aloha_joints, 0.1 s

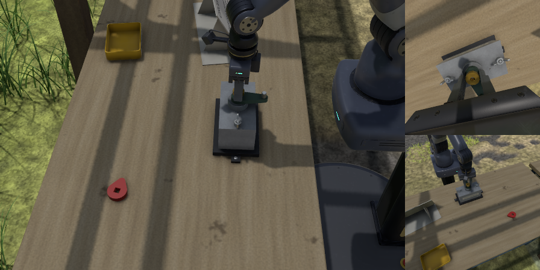R joints -13 29 101 0 49 -162, 439 90 139, 1 0 -100, -9 -100 0, 33. Torso joints 564. Base. Camera 471 964 958, 5 -66 -75, -100 -6 -1
[-0.235, 0.502, 1.768, -0.004, 0.862, -2.819, 0.30, 0.564, 0.000, 0.000, 0.000]

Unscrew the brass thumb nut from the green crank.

[-0.237, 0.503, 1.767, -0.008, 0.865, -2.418, 0.40, 0.564, 0.000, 0.000, 0.000]
